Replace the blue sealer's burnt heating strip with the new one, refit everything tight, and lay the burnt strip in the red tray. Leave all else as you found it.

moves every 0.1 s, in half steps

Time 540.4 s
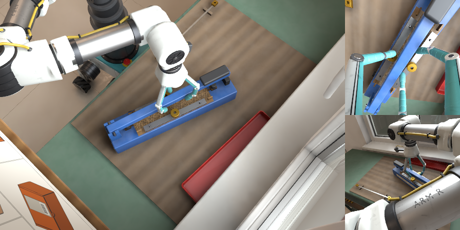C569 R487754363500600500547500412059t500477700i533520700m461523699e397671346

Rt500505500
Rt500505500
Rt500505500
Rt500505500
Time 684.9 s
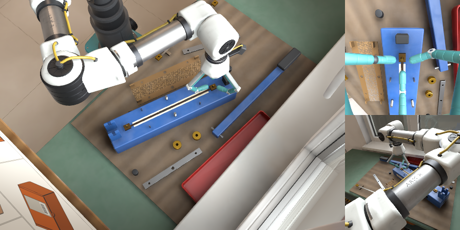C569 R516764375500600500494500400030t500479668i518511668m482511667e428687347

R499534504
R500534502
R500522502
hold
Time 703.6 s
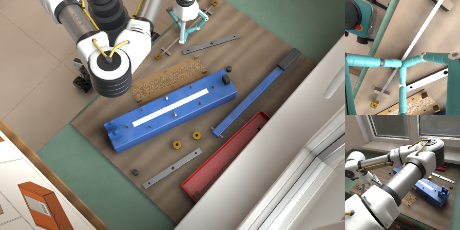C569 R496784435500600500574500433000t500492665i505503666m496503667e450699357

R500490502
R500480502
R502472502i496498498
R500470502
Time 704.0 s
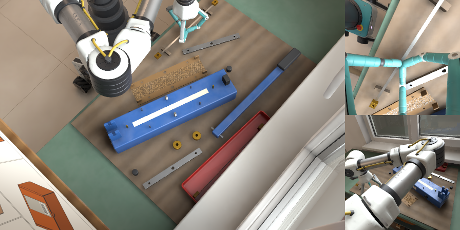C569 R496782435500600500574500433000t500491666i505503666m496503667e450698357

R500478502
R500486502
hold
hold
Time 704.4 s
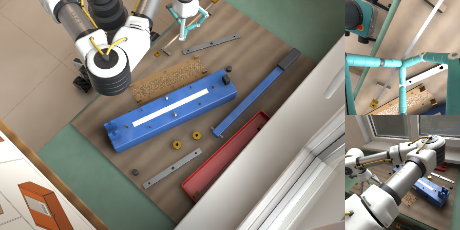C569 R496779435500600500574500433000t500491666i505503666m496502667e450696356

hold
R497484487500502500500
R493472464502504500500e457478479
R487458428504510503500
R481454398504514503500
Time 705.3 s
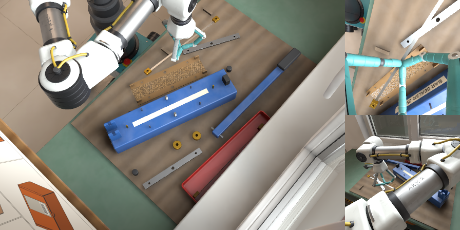C569 R491769408497600505565505424000t500491666i505503666m496502667e423691345

R475466358503520505500e386498478
R475470358503520505500e400496487
R473474355505520505500
R473478355505520505500
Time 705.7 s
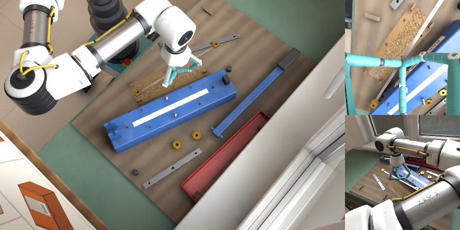C569 R487764383496600508556509417000t500491666i505503666m496502667e406691342

R474486362505520505500
R476496372503518505500
R481512404502514502500
R486522438
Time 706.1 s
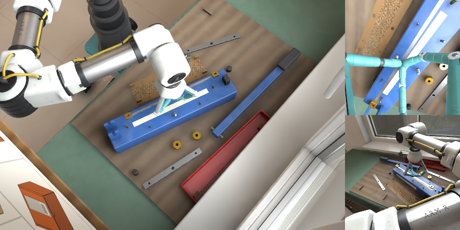C569 R483763362494599512546513412000t500491666i505503666m496502667e396693342

R494520472
hold
hold
hold
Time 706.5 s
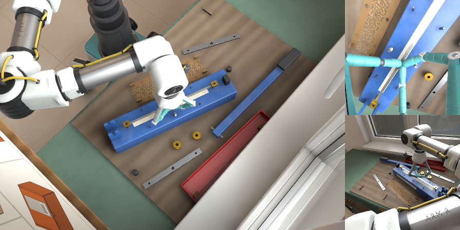C569 R482766358494599512545513412000t500491666i505502666m496502667e394694342

hold
R499500504
R497500504
hold
hold
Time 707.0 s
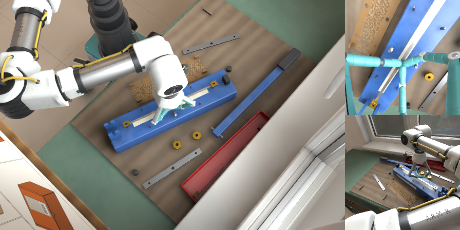C569 R482766358494599512545513412000t500491666i505503666m496502667e394694342

hold
R500498502
R500502502498500500500
R500506502496500497500
R500508502
R500510502
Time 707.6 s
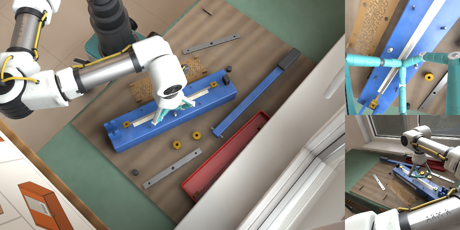C569 R482767357495599510545511411000t500491666i505502666m496502667e394695342

R500510502498500500500
R499512504
R499512504
R499512504
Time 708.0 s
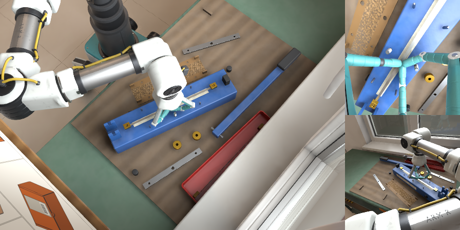C569 R482770357495599510545511411000t500491666i505502666m496502667e394696342

R500510502
R500510502
hold
R499496504
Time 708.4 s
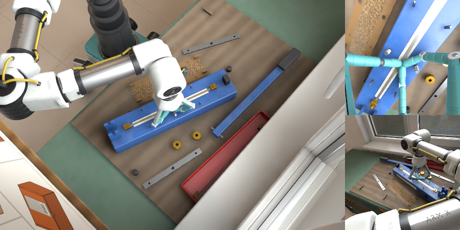C569 R482771357496599509545510411000t500491666i505502666m496502666e394696342

Rm504498498
hold
hold
hold
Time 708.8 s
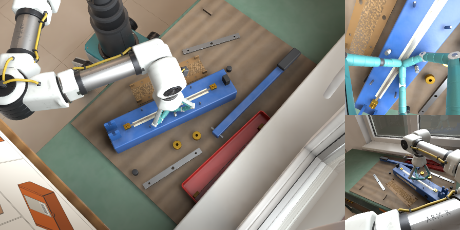C569 R482771357495599510545511411000t500491666i505502666m496502667e394696342

R500498502
hold
Rt500500499i499500499m501500499
Rt500496501i505503500m495503500
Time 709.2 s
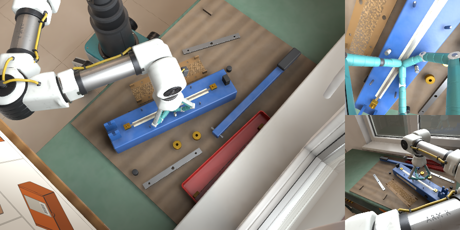C569 R482771357495599510545511411000t500491666i505502666m496502667e394696342

Rt500493502i509506501m491506501
Rt500492502m491505501
Rt500496501i505503501m493504501
Rm495503501
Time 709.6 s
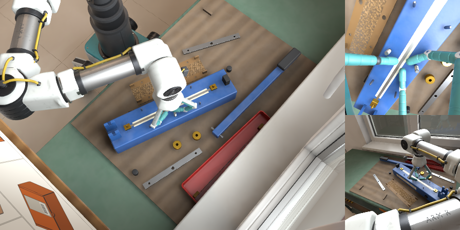C569 R482771357496599510545511411019t500483668i513508667m487507667e394696342

Ri502501501
hold
hold
R499478504m499501501
R501458504500502500500t500497500i504502501m496502501
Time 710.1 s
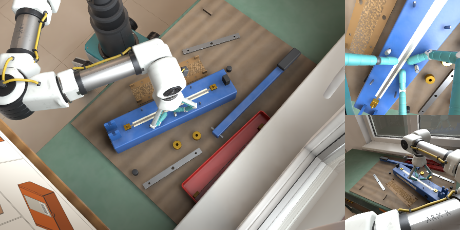C569 R482771357495599510545511411021t500484668i515508668m484509667e394696342

R519442518500508500500t500495500i505503501m496503501
R538440534498518500500i503502500m498501500
R571444562498532500500
R595450581496544499500e595470506
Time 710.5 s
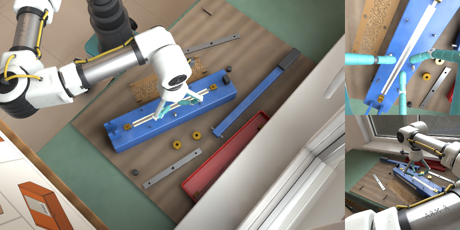C569 R487762362497600509537510408030t500479668i519511668m481511668e399693342

R610458597496552499500e614468512
R619470603496556499500e623470520
R621484605496558499500e631474529
R621500607496558499500e633480538
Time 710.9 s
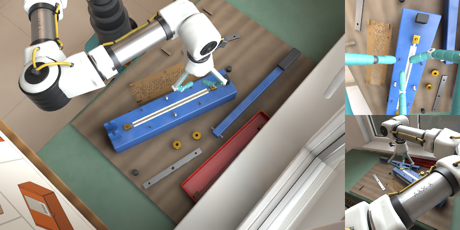C569 R507756378499600508507508401030t500479668i518511668m481511668e420687345

R617522604496556499500
R612544597496554499500
R597576584496546499500
R576600567496536499500
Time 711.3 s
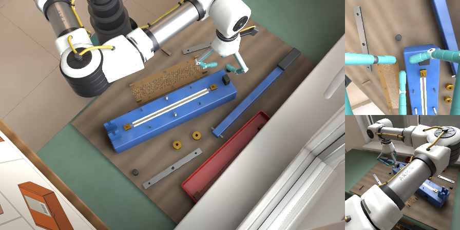C569 R526762394500600505476505403030t500479668i518511668m481511668e441687353

R548602545498524500500
R524584523e527544510
R508552510e508524502
hold
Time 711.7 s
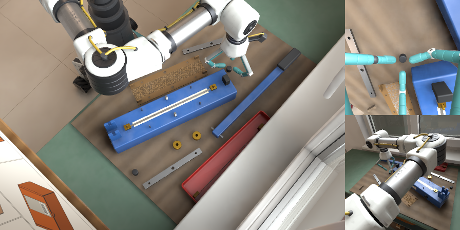C569 R532778399500600504466504406030t500479668i518511668m481511668e449695356

hold
hold
hold
R500510502
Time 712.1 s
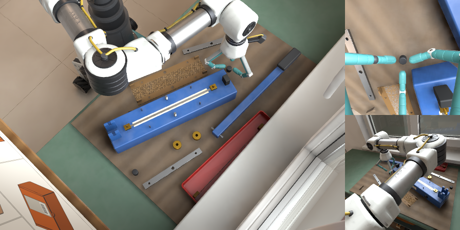C569 R532779399501600504466505406030t500479668i518511668m481511668e449695356

R498522502498500498500
R497534504
R497534504
R499524504500500500500
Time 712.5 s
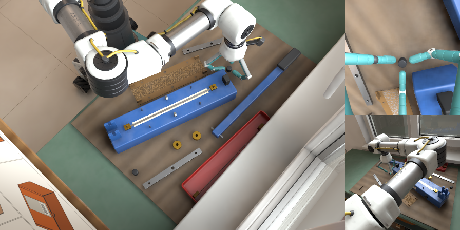C569 R532783399502600504466504406030t500479668i518511668m481511668e449697356

R499512504
R500502502
Rt500503500i497498500m503498500
Rt500505500i495497500m505497500
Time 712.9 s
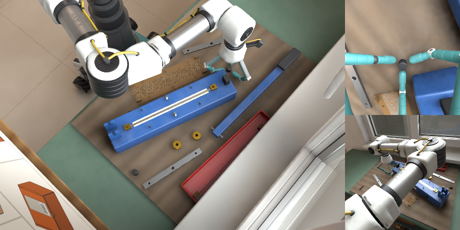C569 R532785399502600504466504406029t500479668i518511668m482510668e449698356

Rt500505500
Rt500505500i495497500m505497500
Rt500505500i495497500m505497500
Rt500505500i495497500m505497500
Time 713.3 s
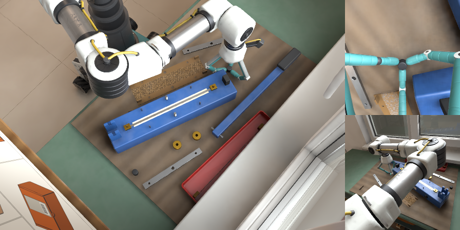C569 R532785399502600504466505406016t500486668i512507668m488507668e449698356

Rt500502498i498499498m502499498
Rt500504497i495497496m505497496
Rt500507494i491495493m509495493
Rt500508495i490494494m510495494
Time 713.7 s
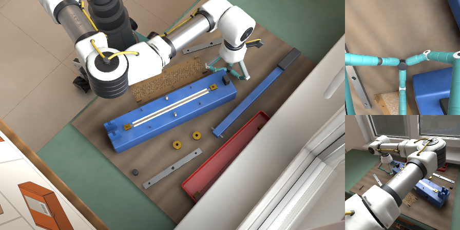C569 R532785399502600504466505406013t500487667i511507667m488506667e449698356

Rt500507496
hold
hold
R500488502
R500478502
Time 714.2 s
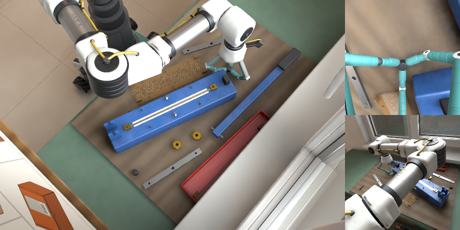C569 R532785399502600504466504406013t500488666i511507667m488506667e449698356

R500470502
R499470504
R499478504
hold
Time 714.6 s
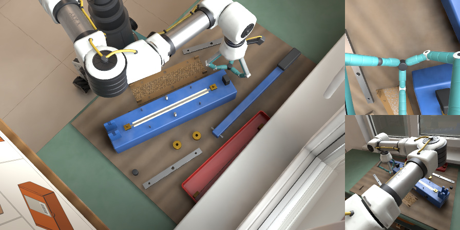C569 R532781399502600504466505406013t500488666i511507667m488506667e449696356

hold
hold
R500474502
R496450497
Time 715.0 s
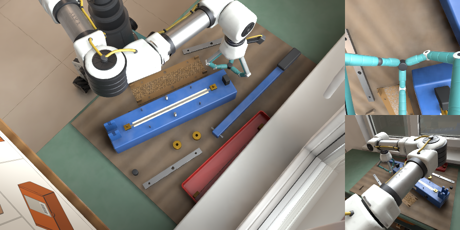C569 R532779399502600504466504406013t500488666i511507667m488506667e449696356

R491414486498494500500e483456494
R478394471498488502500t500505498e470446490
R462392445498480502500e453448482
R449408422495472503500e432464472
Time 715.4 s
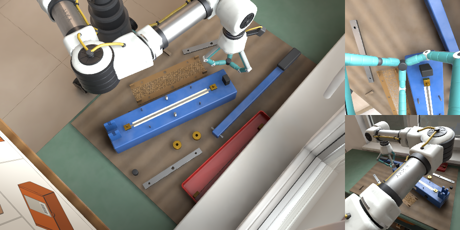C569 R528763393501600503473503404013t500487666i511506667m488506667e444688354

R438450405495466503500e421488465
R437490403493464503500e421506465
R449524424496472501500e438516473
R467540452496482501500e463524482
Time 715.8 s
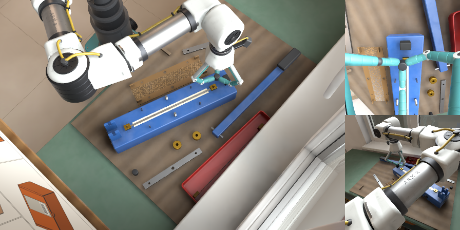C569 R518761377501600501491501400013t500487666i511506667m488506667e432687349

R484532480
R495518495
hold
hold
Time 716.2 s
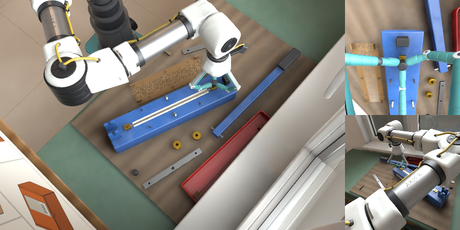C569 R517764376500600500494500400013t500487666i511506667m488506667e430689348

Rt500507496i489494493m512495493
R499502504t500509495i486493492m514494492
R499506504t500510495
R499510504i486493491
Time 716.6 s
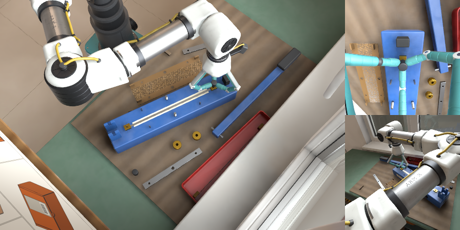C569 R517765376500600500493500400012t500488666i511507667m489507667e430689348

R500512502m515493492
R500512502
R500512502
R499512504
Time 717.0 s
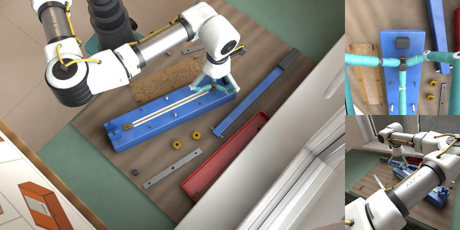C569 R517768376500600500493500400012t500489666i511507666m488507667e430690347

R499512504
R499510504
R499510504
R499510504
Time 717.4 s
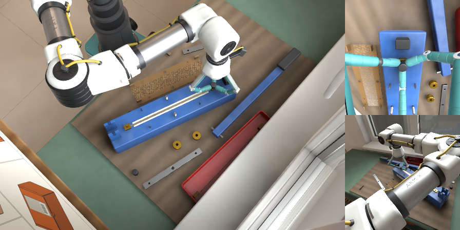C569 R517769376500600499493499400012t500489666i510507665m488507667e430691347

hold
hold
R499500504
R499494504t500508496i487492494m516494491
hold
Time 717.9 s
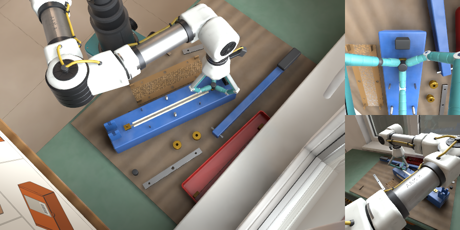C569 R517769375500600500493500400012t500489666i510507665m488507667e430691347

R499494504
hold
hold
hold
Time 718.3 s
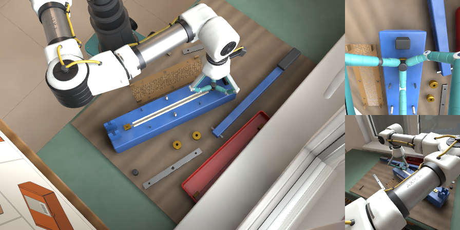C569 R517769376500600500493500400012t500489666i511507666m489507667e430691347

R501494504
R501492504
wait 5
R499498504
Rt500508496i487491492m516493489
hold
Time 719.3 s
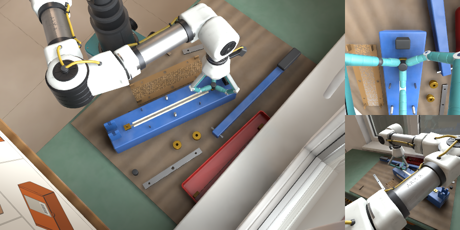C569 R517768376500600500493500400012t500488666i511507666m489507667e430691347

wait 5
R499494504t500506497i490494495m512495493
R501492504t500502499i497498499m504498498
Rt500499500i500500501m499500500
Rt500499500i501500500m499501500
Rt500498499i502501499m499501499
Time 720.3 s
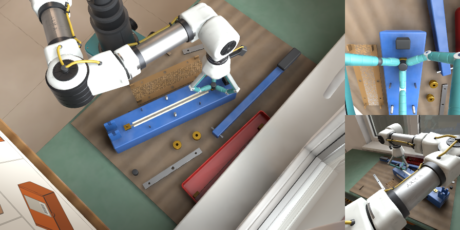C569 R517768376500600500493500400016t500487667i512508668m487508668e430691347

Rt500497500i502501499m499501499
Rt500493500i506503500m496502499
Rt500494501m495503499
R498496502t500495501m496502500
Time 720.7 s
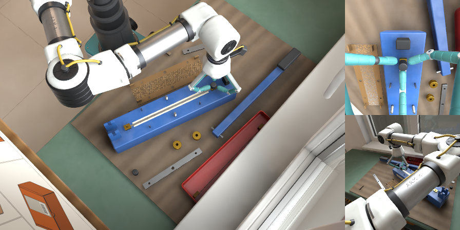C569 R517768376500600500493500400027t500481667i517511667m483510667e430691347

R498480502i502500500
R495462497500498500500
R476454479500488500500
R453458453502478500500m500499500
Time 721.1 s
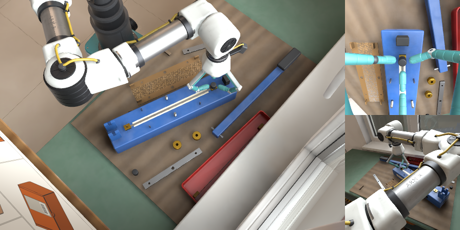C569 R516763375500600500495500400030t500479667i519511667m481511667e428689347

R424472425502464500500
R406482403502456500500e393510475
R396494392502450500500e380510479
R393502388502448502500
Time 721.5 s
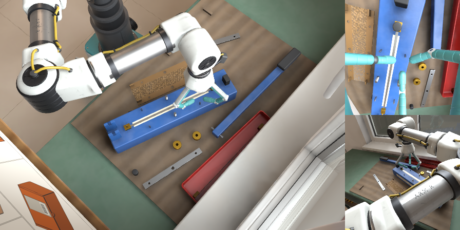C569 R503760360500600501518501402030t500479667i519511667m481510667e412690343

R391510387502448502500
R393514388502448502500
R392520390502448502500
R394522390502448502500
